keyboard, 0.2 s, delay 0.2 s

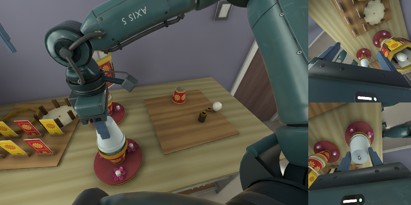R -130 278 224, 1 100 0, 22 -1 -97, 51. L -391 110 284, 0 100 0, 59 0 81, 110. Base. Head -24 41. Camera 483, 0 66 75, 100 0 0

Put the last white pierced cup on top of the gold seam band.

R> f3 z25
